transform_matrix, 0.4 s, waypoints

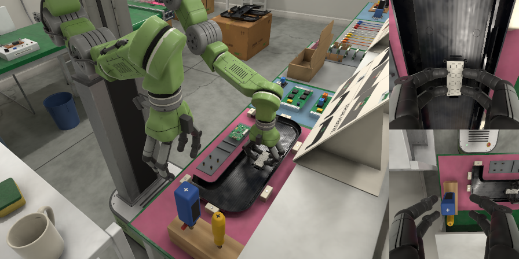R 497 -288 1058, 0 0 -100, -1 100 0, 60, tips 18 -38 147, 18 38 147, -18 38 147, -18 -38 147. L 550 66 788, 4 0 -100, 100 2 4, 23, tips 18 21 131, 18 -18 130, -18 -19 130, -18 20 131. Base. Camera 798 -567 1477, -50 58 -64, 79 61 -7
right matrix: -1.000 -0.008 -0.002 0.497 -0.008 1.000 0.002 -0.288 0.002 0.002 -1.000 1.058; gripper: 0.060; thumb: 0.018 -0.038 0.147; index: 0.018 0.038 0.147; middle: -0.018 0.038 0.147; ring: -0.018 -0.038 0.147
left matrix: -0.015 0.999 0.044 0.550 1.000 0.015 0.000 0.066 -0.001 0.044 -0.999 0.788; gripper: 0.023; thumb: 0.018 0.021 0.131; index: 0.018 -0.018 0.130; middle: -0.018 -0.019 0.130; ring: -0.018 0.020 0.131
base: 0.000 0.000 0.000

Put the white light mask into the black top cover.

right matrix: -1.000 -0.008 -0.001 0.497 -0.008 1.000 0.002 -0.288 0.001 0.002 -1.000 1.058
left matrix: -0.016 0.999 0.045 0.551 1.000 0.016 0.000 0.066 -0.001 0.045 -0.999 0.784; gripper: 0.008; thumb: 0.018 0.013 0.127; index: 0.018 -0.006 0.124; middle: -0.018 -0.006 0.124; ring: -0.018 0.005 0.124
